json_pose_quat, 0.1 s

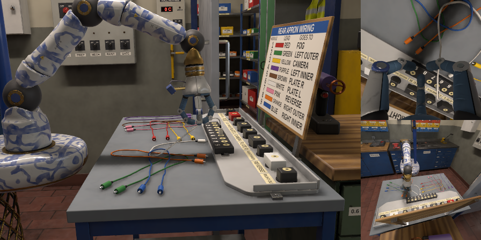R 608 -62 954, 5 -13 -99, 2 99 -13, 24, tips 0 -20 133, 18 10 133, -17 10 132. Base. Camera 513 -1078 1203, 4 97 -22, 100 -4 -3
{"arm": {"position": [0.608, -0.062, 0.954], "rotation": [0.024, 0.007, 0.997, -0.067], "gripper": 0.024, "thumb": [0.000, -0.020, 0.133], "index": [0.018, 0.010, 0.133], "middle": [-0.017, 0.010, 0.132]}, "base": [0.000, 0.000, 0.000]}

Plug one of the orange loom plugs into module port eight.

{"arm": {"position": [0.607, -0.105, 0.935], "rotation": [0.002, 0.103, 0.995, -0.012], "gripper": 0.025, "index": [0.017, 0.010, 0.132], "middle": [-0.017, 0.009, 0.132]}}
